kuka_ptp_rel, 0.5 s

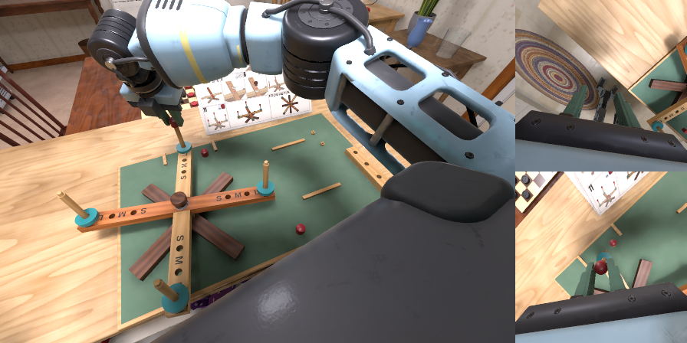R joints 126 6 -103 59 -93 84 -89, 657 -74 977, 25 -18 -95, -61 -79 -1, 22. L joints 120 79 -75 135 104 -102 78, 339 336 1023, 0 -1 -100, 34 -94 1, 49. Torso joints 412. Base. Head -30 51. Camera 176 -38 1312, 54 -32 -78, -51 -86 0

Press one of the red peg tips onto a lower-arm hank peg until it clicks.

R: PTP_REL {A1 1.09, A2 0.13, A3 0.85, A4 -0.30, A5 0.90, A6 1.31, A7 -0.80}
R: GRIP(12.6)
L: PTP_REL {A1 0.00, A2 0.02, A3 -0.01, A4 0.05, A5 0.00, A6 0.01, A7 0.03}
